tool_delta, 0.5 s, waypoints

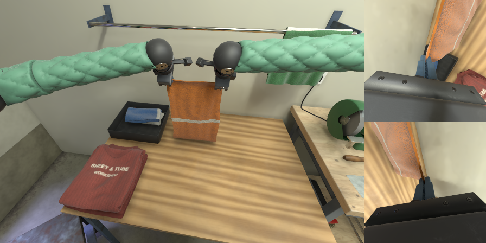R 154 339 621, 10 75 66, 11 -66 74, 3. L -50 337 651, 10 74 66, -11 67 -73, 3. Base. Head 0 41. Camera 1533, 0 66 75, 100 0 0

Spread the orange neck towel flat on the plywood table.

R501415504513500500497 L499585504487500500497 B500500500 E501500
